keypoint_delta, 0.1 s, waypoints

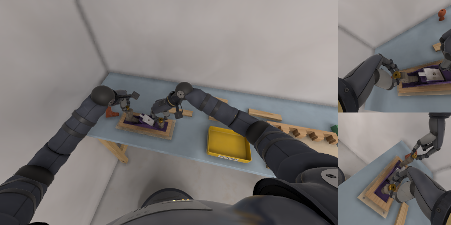R -43 588 375, 1 100 0, -100 1 6, 18, tips 15 29 124, 24 61 126, 6 62 125, -10 40 60, -21 40 55. L -213 535 414, 1 100 0, 8 0 -100, 17, tips 14 -29 124, 24 -62 126, 6 -62 125, -10 -40 59, -21 -40 53. Base. Head -9 55. Camera 678, 0 82 58, 100 0 0

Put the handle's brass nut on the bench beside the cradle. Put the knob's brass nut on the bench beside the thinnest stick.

R501500499484499513517499489t501512496i498490497m500494498r500501498l500501499 L502500500507500518488500483t502487497i498508498m500505498r500499498l500499498
